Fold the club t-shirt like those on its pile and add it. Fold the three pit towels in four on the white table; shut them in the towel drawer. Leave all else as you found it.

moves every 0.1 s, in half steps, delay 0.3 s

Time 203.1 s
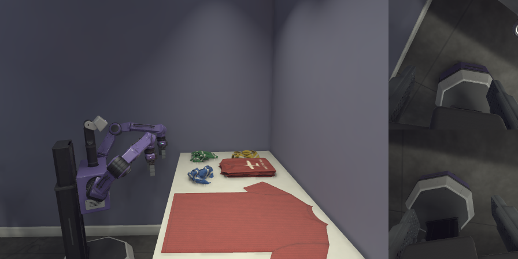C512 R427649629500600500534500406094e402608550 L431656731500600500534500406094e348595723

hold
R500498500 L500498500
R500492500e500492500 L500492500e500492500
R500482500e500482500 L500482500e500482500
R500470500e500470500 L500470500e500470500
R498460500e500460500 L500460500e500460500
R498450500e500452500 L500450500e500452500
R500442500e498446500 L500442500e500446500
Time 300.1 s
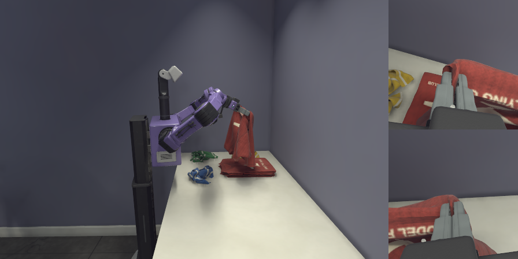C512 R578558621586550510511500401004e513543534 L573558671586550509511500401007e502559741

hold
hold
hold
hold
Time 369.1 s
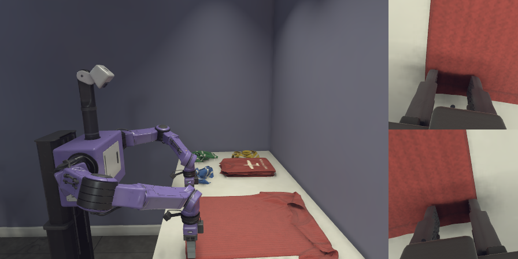C512 R493661457500600500498500400040e434574407 L490662562500600500499500400040e448585632

R480504503e489508490 L484504504e492508508
R468502504 L473504506
R456502504 L465504508
R450502504 L459504508
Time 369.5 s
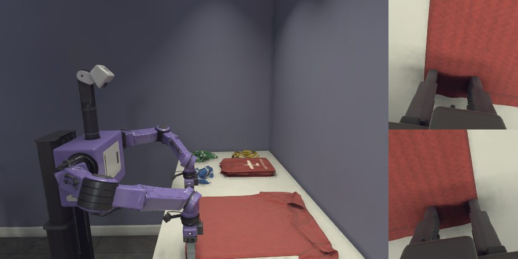C512 R493663458500600500498500400040e434575407 L490663562501600500499500400040e448586632

R446502505 L457504510500500502500
R446502505 L457504510
R446502505 L457504510
R446502505 L457504508
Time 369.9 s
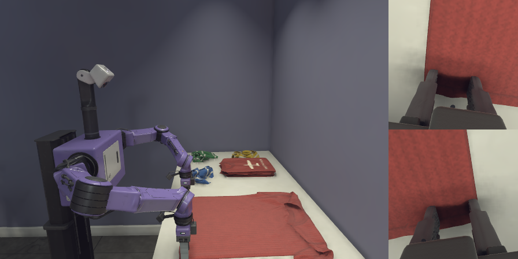C512 R486663458501600500497500400040e431575404 L484663563501600500499500400040e446586634

R446502505 L457504508e480508519
R446502505e471510482 L457504510e480508519
R448502506 L459504510
R456504506 L465504508
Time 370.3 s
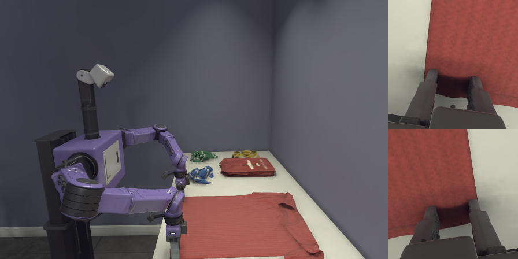C512 R477663459501600500498500400040e426575401 L477663565501600500499500400040e443586637

R468500504 L473500506
R480482501 L481482507
R490456500500500502514 L491458504500500500514
R499424504 L498424500
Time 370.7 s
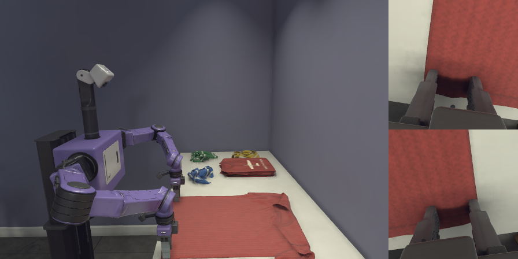C512 R469663460501600500498500400040e422576398 L471663566501600500499500400040e440586640

R504400507500500500517 L504400499500500500525e491458506
R509386512e490468500 L507386496e494456501
R512382516498500500509e497464505 L511382495500500502534e498454499
R515380519 L513380493e501450494
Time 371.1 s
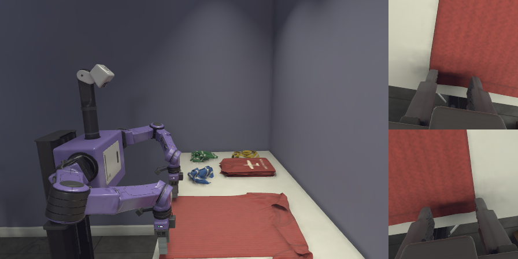C512 R468655460500600501497501400065e419575397 L470655566501600500499500400040e438584642

R515380521500500500508 L515380492500500500515e502446489
R515380521 L515380492e501444487
R515384519500500502503 L515384492500500500503e501444485
R512402516 L511402493e503456485
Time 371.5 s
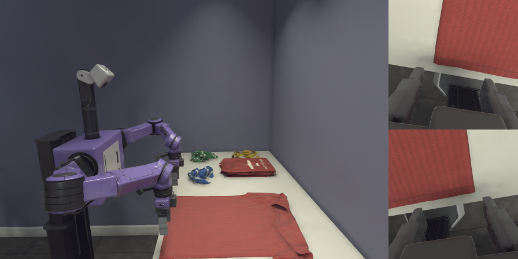C512 R470635463500600500497500400082e418569398 L472635566500600500499500400082e437576642

R509428512 L509428494
R506458507 L505460497
hold
hold
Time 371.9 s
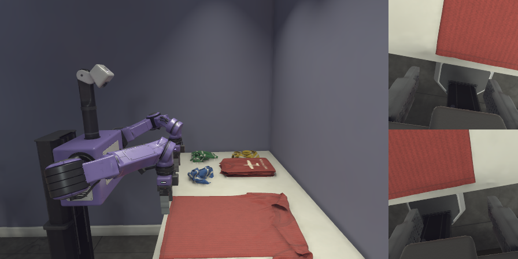C512 R472617466500600500497500400085e419561400 L474617564500600500499500400085e437567640

L500498500
hold
hold
B503500496
B512500483
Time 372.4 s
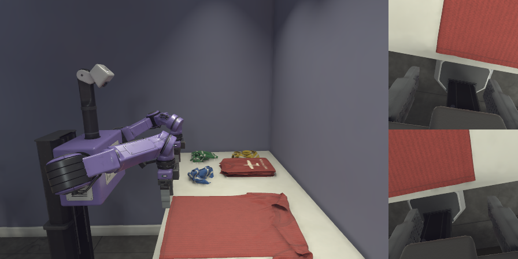C512 R473613467500600500497500400085e419558402 L474613564500600500499500400085e437565639

B525499464
R505504497 L507504496 B536498448
L511504493 B542498439
B544498438
